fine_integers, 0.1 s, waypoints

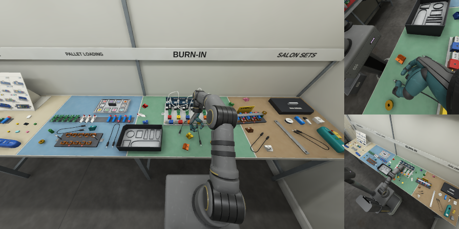R 420 -10 101, -70 -50 -51, -12 79 -60, 10, tips 14 24 90, 14 55 92, 5 37 62. Base. Head 0 48. Camera 19 159 699, 67 0 -74, 0 -100 0
42011,-1044,10121,-1682,-22178,8071,977,1426,2351,9049,1449,5487,9150,546,3689,6218,0,0,0,0,8392

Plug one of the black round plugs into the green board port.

42121,-995,9662,130,-22960,6548,988,1395,2298,9058,1432,5477,9145,545,3705,6217,5,-13,1,-77,8415
